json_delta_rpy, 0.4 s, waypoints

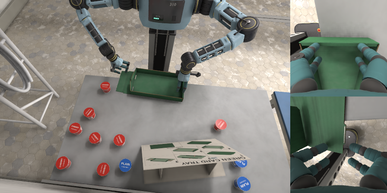R 297 -250 841, 2 43 -90, -5 -90 -43, 40, tips 18 -28 112, 19 28 112, -19 28 113, -19 -28 113. L 410 144 914, 0 2 -100, 100 -5 0, 84, tips 19 50 131, 19 -50 131, -19 -50 131, -19 50 131. Base. Camera 1021 -24 1799, -49 -5 -87, -11 99 1

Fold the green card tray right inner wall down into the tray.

{"right": {"position": {"x": 1.9, "y": 1.1, "z": -0.1}, "rotation": {"roll": 0.0, "pitch": 0.1, "yaw": 0.0}, "thumb": {"thumb_x": 0.1, "thumb_y": -0.1, "thumb_z": -0.6}, "index": {"index_x": 0.0, "index_y": 0.5, "index_z": 0.7}, "middle": {"middle_x": 0.0, "middle_y": 0.3, "middle_z": -0.7}, "ring": {"ring_x": 0.0, "ring_y": -0.1, "ring_z": -0.1}}, "left": {"position": {"x": -3.5, "y": -58.4, "z": -3.1}, "rotation": {"roll": -1.0, "pitch": 0.3, "yaw": -0.1}, "grip": 0.74, "thumb": {"thumb_x": 0.0, "thumb_y": -1.9, "thumb_z": 0.5}, "index": {"index_x": 0.0, "index_y": 2.0, "index_z": 0.9}, "middle": {"middle_x": 0.0, "middle_y": 5.0, "middle_z": 0.5}, "ring": {"ring_x": 0.0, "ring_y": -5.0, "ring_z": 0.5}}, "base": {"forward": -0.1, "left": 0.0, "turn_left": 0.0}}
